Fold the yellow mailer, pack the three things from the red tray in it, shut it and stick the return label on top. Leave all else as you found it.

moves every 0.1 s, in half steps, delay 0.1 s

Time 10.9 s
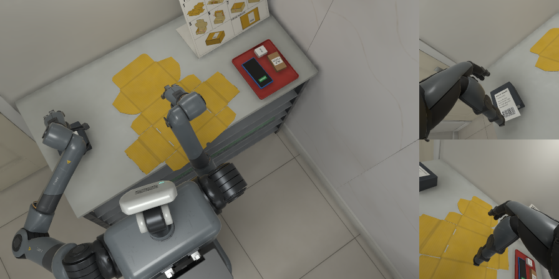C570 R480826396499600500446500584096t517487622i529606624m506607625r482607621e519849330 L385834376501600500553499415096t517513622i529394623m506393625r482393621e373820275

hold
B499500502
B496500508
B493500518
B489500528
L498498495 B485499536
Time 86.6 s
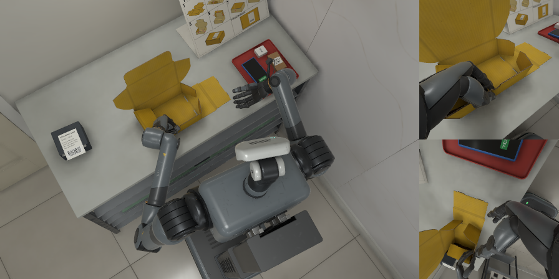C570 R542864428403514481513599507080t517501624i529601625m506593625r483592621e607848348 L480879394548588501537481409000t517463622i524448624m506448623r487451620e462845282

R470484503534468485500t500507500i499493500m500499499r500500499
R469486505535466486500t500501500i500500499m500497500r500498500
R470486503535466486500t500503499i500496499
R469484501535468486500t500502499i499493499r500496500
R469486501534468485500t500502500i499488500
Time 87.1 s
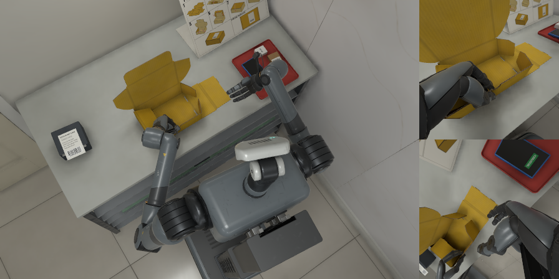C570 R535859428414534462518590540068t517507624i528598625m506585624r484586621e609845356 L480879394548588501537481409000t517463622i524448624m506448623r487450620e462845282

R467486500534468485500t500502500i500497500m500499500
R467486500535466486500t501514500i500496501m500496500r500499500
R469484501535466486500t500501500i500497500m500499500
R470486499535468486500t500498500m500501500
R468486498535468486500i500497500
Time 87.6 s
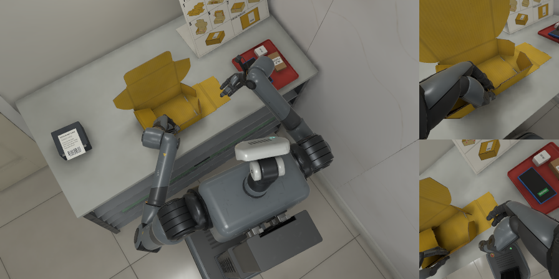C570 R528855428434559454512569571052t517516624i527587625m506582625r484584621e611841365 L480879394548588501537481409000t517463622i524448624m506448623r487450620e462845282

R464488496533466487500i500498500
R463490498532464488500
R462492496530462492500
R460494495529460494500
R460496495527458495500
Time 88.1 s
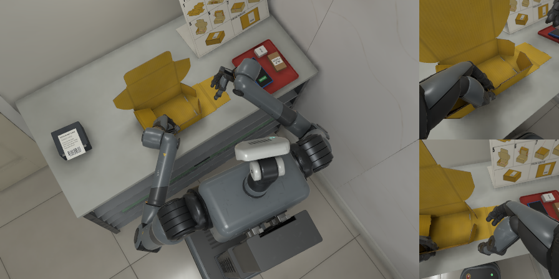C570 R519853426457580458491543590057t517510623i527584625m506584625r484584621e611837373 L480879394548588501537481409000t517463622i524448624m506448623r487450620e462845282

R459498494524458496500
R459498494523458498500
R457500493523456498500
R457500493521454497500
R457500493521454499500
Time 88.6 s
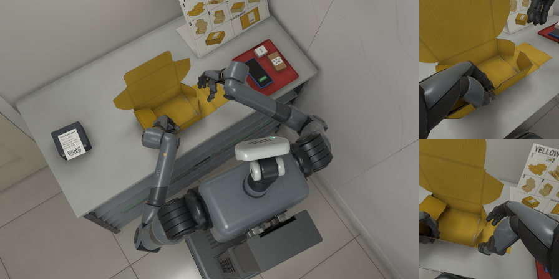C570 R509852425476590465456522587057t517510623i527584625m506584625r484584621e609833381 L480879394548588501537481409000t517463622i524448624m506448623r487450620e462845282

R456500490522456499500
R458502491522456499500
R458500491521456499500
R458500491521456499500
R458502491522456499500
